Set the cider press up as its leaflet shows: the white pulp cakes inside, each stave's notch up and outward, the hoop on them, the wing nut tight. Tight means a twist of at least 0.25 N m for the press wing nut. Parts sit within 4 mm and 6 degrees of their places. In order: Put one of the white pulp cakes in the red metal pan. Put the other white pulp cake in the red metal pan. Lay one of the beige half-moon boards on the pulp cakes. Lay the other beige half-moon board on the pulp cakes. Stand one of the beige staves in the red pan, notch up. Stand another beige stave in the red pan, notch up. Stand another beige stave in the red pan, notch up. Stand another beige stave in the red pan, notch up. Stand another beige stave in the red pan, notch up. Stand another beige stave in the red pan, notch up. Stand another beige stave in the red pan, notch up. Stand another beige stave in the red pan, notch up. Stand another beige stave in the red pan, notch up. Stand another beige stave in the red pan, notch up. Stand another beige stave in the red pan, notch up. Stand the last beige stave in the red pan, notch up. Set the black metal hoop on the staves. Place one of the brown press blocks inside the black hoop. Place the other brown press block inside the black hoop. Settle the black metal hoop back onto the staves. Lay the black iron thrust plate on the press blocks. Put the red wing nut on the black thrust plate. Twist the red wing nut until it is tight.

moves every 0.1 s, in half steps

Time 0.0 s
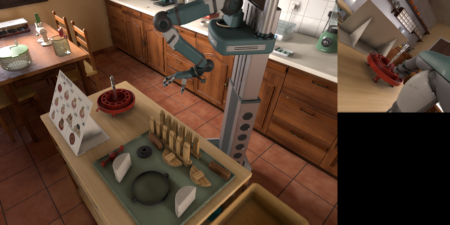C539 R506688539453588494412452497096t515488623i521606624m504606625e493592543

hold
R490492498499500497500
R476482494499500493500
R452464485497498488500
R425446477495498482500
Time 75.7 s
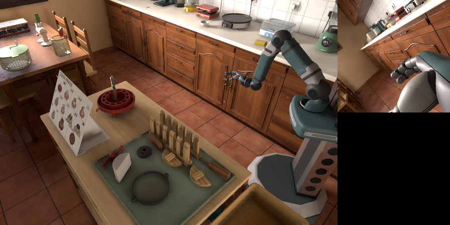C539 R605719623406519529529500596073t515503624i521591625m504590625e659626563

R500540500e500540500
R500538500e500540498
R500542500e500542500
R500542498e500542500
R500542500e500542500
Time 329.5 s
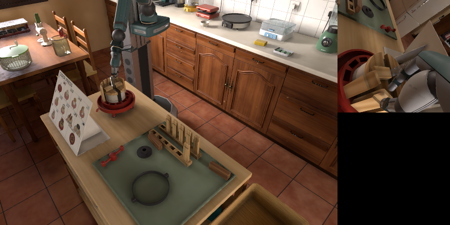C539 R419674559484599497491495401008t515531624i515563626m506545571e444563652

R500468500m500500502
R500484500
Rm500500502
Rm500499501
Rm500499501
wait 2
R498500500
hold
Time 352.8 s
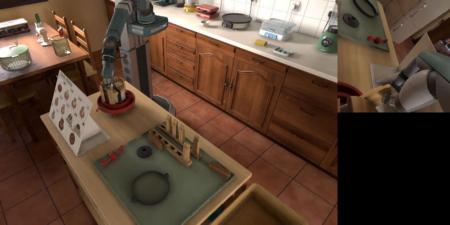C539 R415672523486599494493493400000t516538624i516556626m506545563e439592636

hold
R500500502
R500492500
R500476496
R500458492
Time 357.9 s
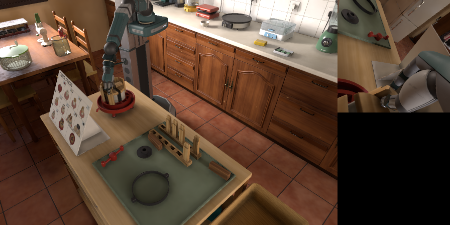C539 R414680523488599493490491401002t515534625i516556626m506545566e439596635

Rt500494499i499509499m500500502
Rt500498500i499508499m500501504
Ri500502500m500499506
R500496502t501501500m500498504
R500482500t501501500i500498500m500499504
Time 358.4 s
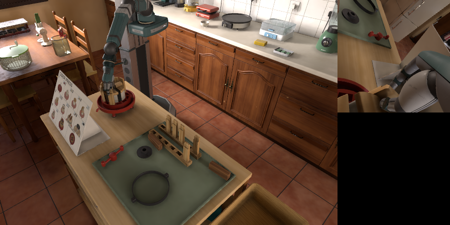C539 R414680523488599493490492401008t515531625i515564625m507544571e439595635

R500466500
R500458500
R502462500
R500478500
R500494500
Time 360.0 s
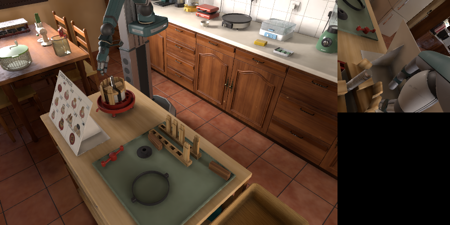C539 R404661550487599492480490402013t515527625i515567625m507544575e437564653

R465504633502514500500
R469510633502514500500
R475522633504514500500
R481536631504514500500
R486546626502512500500
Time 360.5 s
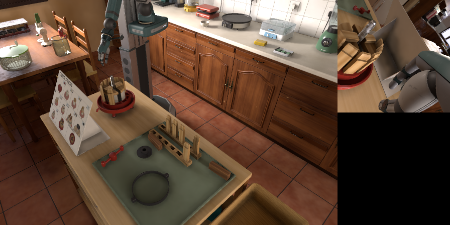C539 R398666586487599494468490406013t515527625i515567625m507544575e436550670

R490550614502512500500
R493540586502510500500
R496526554502506500500
R497512526
R498504508
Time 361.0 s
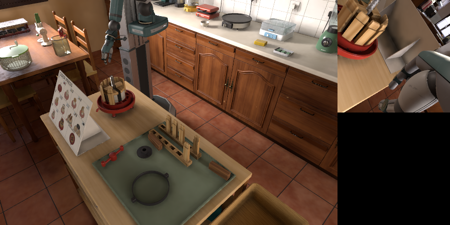C539 R397674605486599496461491408013t515527625i515567625m507544575e434548674

hold
hold
hold
B504500499
B509500498
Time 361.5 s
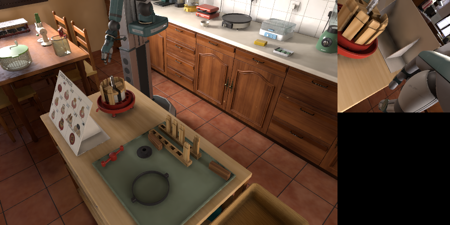C539 R397675605486599496461491408013t515527625i515567625m507544575e434549674

B515500498
R502500500 B522500497
B528500495
B533500494
B538500493
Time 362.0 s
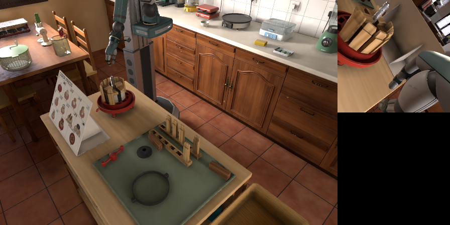C539 R406675598486599496460491409013t515527625i515567625m507544575e444548666

B544500492
B549500491
B553499491
B557499490
B561499491
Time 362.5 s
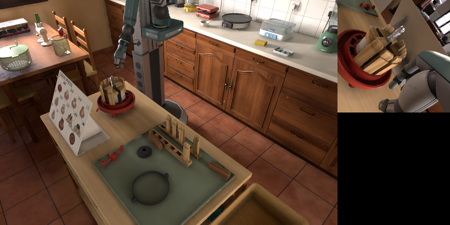C539 R423675583486599497457491410013t515527625i515567625m507544575e464548650

B564499491
B566499490
B569499490
B571499489
B572499489
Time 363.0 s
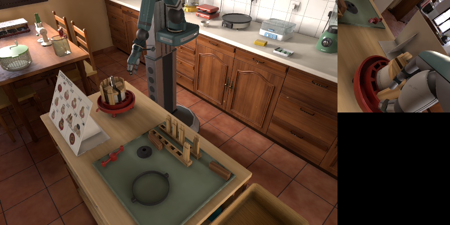C539 R447675562486599497453491412013t515527625i515567625m507544575e490548626

B573499489
B573499489
B573499488
B572499488
B570499489
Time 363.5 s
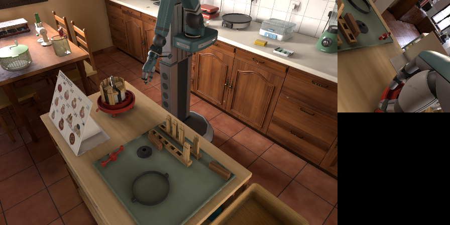C539 R471675537486599498449491414013t515527625i515567625m507544575e517548600

B568499490
B566500490
B563500490
B559499489
B556499490
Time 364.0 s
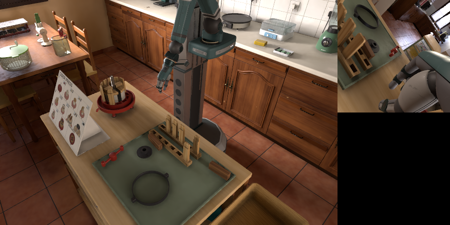C539 R491675515486599499446491416013t515527625i515567625m507544575e540548575

B552500493
B547500494
R500500500 B542500492
B537500493
B531500494
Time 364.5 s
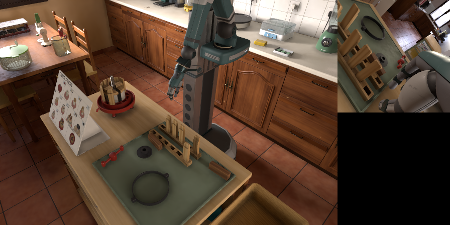C539 R506675498486599499444491418013t515527625i515567625m507544575e556548558

B525500495
B520500496
B514500498
B507500499
B504500497
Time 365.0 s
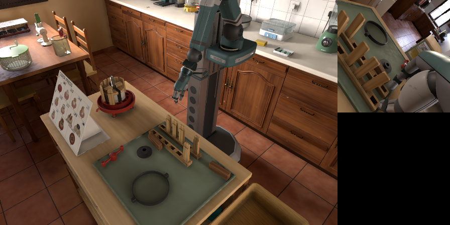C539 R511675491486599499443491419013t515527625i515567625m507544575e562549551

B508500491
B518500481
B529499470
R502500498 B539498460
B547498453
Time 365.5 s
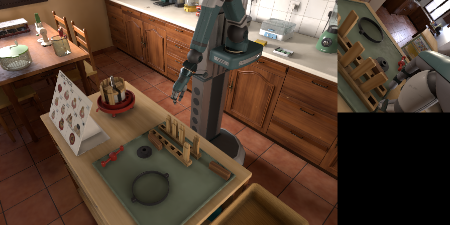C539 R509675490486599500436491424013t515527625i515567625m507544575e565548543

B554497446
B559497439
B563496436
B566496433
R498502501 B567496432
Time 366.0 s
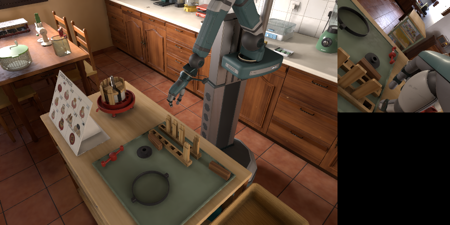C539 R505674483486599504420491441013t515527625i515567625m507544575e572548522

B566496433
R498500501 B564496435
B560496439
B553497446
B546498455
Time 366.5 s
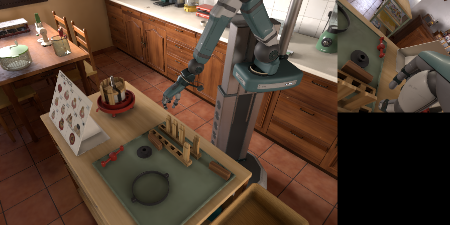C539 R499675477487599507408491462013t515527625i515567625m507544575e573549499

R500500503 B539498462
R500500500 B529499470
B519499482
B509499492
R501500501
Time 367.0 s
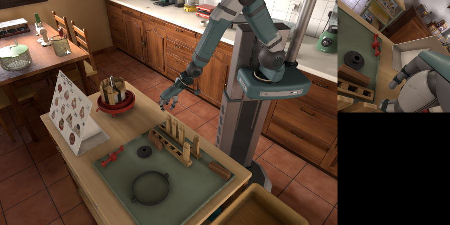C539 R496675474488599508405491471013t515527625i515567625m507544575e573549489

hold
hold
hold
R499500501492512491500 B500500500
R496502504485526478500
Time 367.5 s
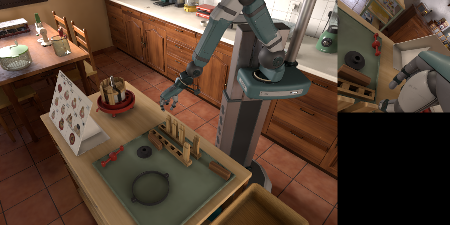C539 R497675474491599506404493474013t515527625i515567625m507544575e573549490

R493504507475544462500
R492506509470564449500
R491508510470578444500
R492508512476584443500
R495510512483588441500
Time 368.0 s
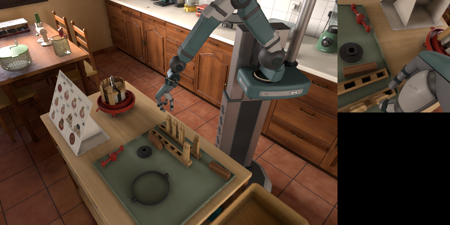C539 R496676475530592473412537530013t515527625i515567625m507544575e566553491

R496510510493590442500
R498510511500590443500
R499508510510588444500
R500508506520586445500
R500508503527584446500
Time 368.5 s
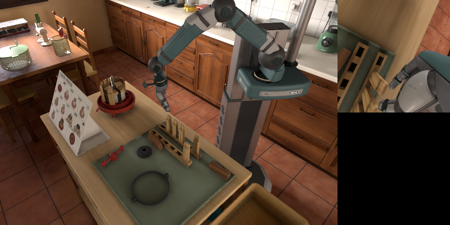C539 R496678477537575444491562578013t515527625i515567625m507544575e553566491

R500508500537580447500
R501506499544574448500
R500506497550566451500
R499506499554556455500
R500506500545540465500
